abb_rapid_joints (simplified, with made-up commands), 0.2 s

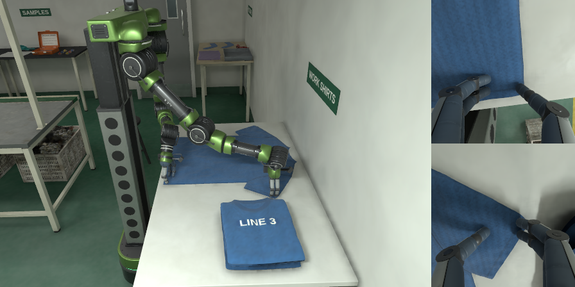R joints 19 37 46 38 -96 71, 641 -342 18, 0 0 -100, 0 -100 0, 44, tips 0 -31 145, 12 30 147, -12 30 146. L joints -78 -1 101 19 -64 150, 144 -214 18, 0 0 -100, -26 -97 0, 42, tips 0 30 145, 12 -29 147, -12 -29 147. Torso joints 656. Base. Camera 373 -1507 927, 1 87 -49, 100 -2 -3
T_ROB_R: MoveAbsJ [18.8,36.9,46.3,37.7,-96.3,71.0], v10, fine, tool0;
T_ROB_R: g_MoveTo 44.2;
T_ROB_R: Set_thumb [0.0,-31.2,145.3];
T_ROB_R: Set_index [11.5,30.1,146.6];
T_ROB_R: Set_middle [-11.5,30.2,146.2];
T_ROB_L: MoveAbsJ [-77.5,-1.0,100.6,19.1,-64.1,149.7], v10, fine, tool0;
T_ROB_L: g_MoveTo 41.8;
T_ROB_L: Set_thumb [0.0,30.0,145.5];
T_ROB_L: Set_index [11.5,-28.9,146.7];
T_ROB_L: Set_middle [-11.5,-28.8,146.7];
Set_torso [655.5];
Set_base [0.0,0.0,0.0];

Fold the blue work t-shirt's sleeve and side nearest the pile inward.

T_ROB_R: MoveAbsJ [18.6,36.8,46.2,37.9,-96.0,71.0], v20, fine, tool0;
T_ROB_R: g_MoveTo 34.9;
T_ROB_R: Set_thumb [0.0,-26.3,145.3];
T_ROB_R: Set_index [11.5,25.1,146.6];
T_ROB_R: Set_middle [-11.5,26.2,146.2];
T_ROB_L: MoveAbsJ [-77.3,-1.5,101.0,19.3,-64.0,149.4], v20, fine, tool0;
T_ROB_L: g_MoveTo 31.8;
T_ROB_L: Set_thumb [0.0,25.1,145.4];
T_ROB_L: Set_index [11.5,-23.9,146.7];
T_ROB_L: Set_middle [-11.5,-23.9,146.7];
Set_base [0.1,-0.1,0.0];
